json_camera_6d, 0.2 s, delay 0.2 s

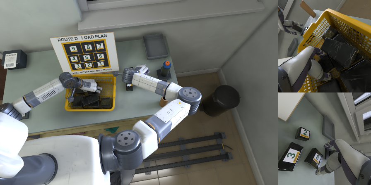R 21 -100 1065, 31 42 85, 26 -90 35, 87, tips 15 -4 125, 23 97 126, 6 98 125, -10 40 66, -21 39 59. L -308 -10 1102, -11 20 97, -99 -4 -10, 64, tips 15 -7 125, 23 -86 126, 6 -86 126, -10 -40 66, -22 -39 60. Base. Camera 1052, 1 -36 -93
{"right": {"position": [0.021, -0.100, 1.065], "rotation": [-0.917, -0.111, 0.384, 0.256, -0.901, 0.351], "gripper": 0.087, "thumb": [0.015, -0.004, 0.125], "index": [0.023, 0.097, 0.126], "middle": [0.006, 0.098, 0.125], "ring": [-0.010, 0.040, 0.066], "little": [-0.021, 0.039, 0.059]}, "left": {"position": [-0.308, -0.010, 1.102], "rotation": [-0.021, 0.980, -0.198, -0.994, -0.042, -0.103], "gripper": 0.064, "thumb": [0.015, -0.007, 0.125], "index": [0.023, -0.086, 0.126], "middle": [0.006, -0.086, 0.126], "ring": [-0.010, -0.040, 0.066], "little": [-0.022, -0.039, 0.060]}, "base": [0.000, 0.000, 0.000]}

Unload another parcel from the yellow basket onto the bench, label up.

{"right": {"position": [-0.005, -0.106, 1.049], "rotation": [-0.955, -0.163, 0.246, 0.264, -0.844, 0.467], "gripper": 0.078, "thumb": [0.015, 0.005, 0.125], "index": [0.024, 0.094, 0.126], "middle": [0.006, 0.093, 0.125], "ring": [-0.010, 0.040, 0.065], "little": [-0.021, 0.039, 0.059]}, "left": {"position": [-0.309, -0.010, 1.102], "rotation": [-0.020, 0.980, -0.198, -0.994, -0.042, -0.103], "gripper": 0.053, "thumb": [0.015, -0.011, 0.125], "index": [0.023, -0.079, 0.126], "middle": [0.006, -0.078, 0.126], "ring": [-0.010, -0.040, 0.066], "little": [-0.021, -0.039, 0.060]}, "base": [0.000, 0.000, 0.000]}
